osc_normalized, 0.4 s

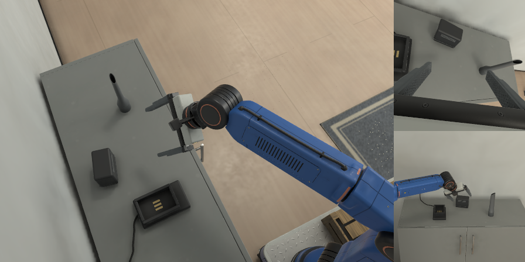R 669 -657 997, 54 -40 -74, -15 -91 38, 128. Camera 730 -206 1891, -17 -40 -90, -90 43 -2

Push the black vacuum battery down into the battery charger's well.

[0.625, -0.131, -0.222, 0.434, -0.199, -0.024, -1.00]
